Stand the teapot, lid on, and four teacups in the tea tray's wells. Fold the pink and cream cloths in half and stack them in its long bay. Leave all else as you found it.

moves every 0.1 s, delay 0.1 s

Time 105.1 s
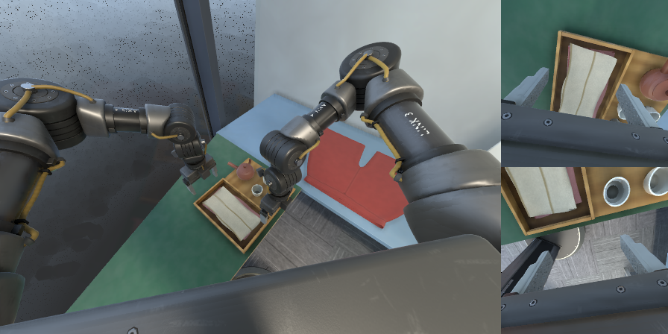C552 R521644313500600500565500576100e562542344 L454644340500600500564500576100e406547317

done
